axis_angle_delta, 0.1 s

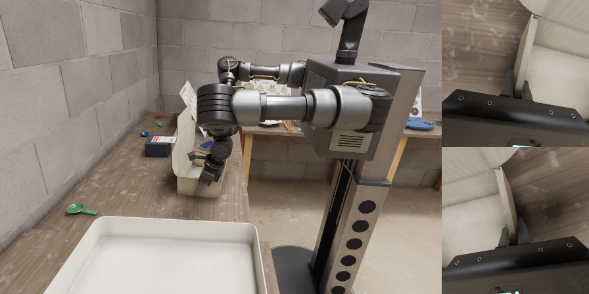R 502 -132 32, 42 -3 -91, -6 -100 0, 9. L 513 103 26, 39 -2 -92, -5 -100 0, 9. Base. Camera 397 924 581, 4 -91 -41, -100 -7 5

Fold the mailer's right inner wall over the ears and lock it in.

right position: 0.2 0.0 -1.8; gripper: 0.6
left position: 0.2 -0.1 -1.0; rotation: -0.07 -0.98 0.17 2.0; gripper: 0.0
base: 0.0 0.0 0.0
